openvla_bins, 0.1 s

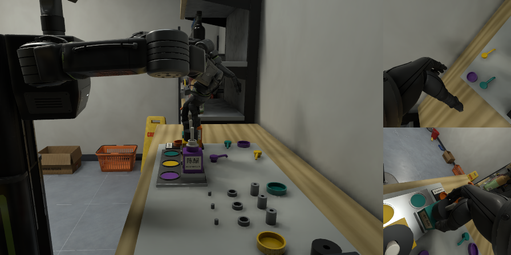R -4 -12 978, 0 98 22, -50 -19 84, 54, tips 13 6 104, 20 73 106, 5 72 105, -8 34 55, -18 33 50. L 145 -147 1127, 0 97 24, -98 -4 18, 81, tips 13 10 103, 18 -89 104, 3 -90 105, -11 -90 102, -24 -88 86. Base. Camera 1217, 0 -97 -24

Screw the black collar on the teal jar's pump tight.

127 128 129 129 98 121 174 128 128 128 128 128 128 128 128 128 128 128 128 128 128 128 128 128 128 128 128 128 255 128 128 128 128 128 128 128 128 128 128 128 128 128 128 128 128 128 128
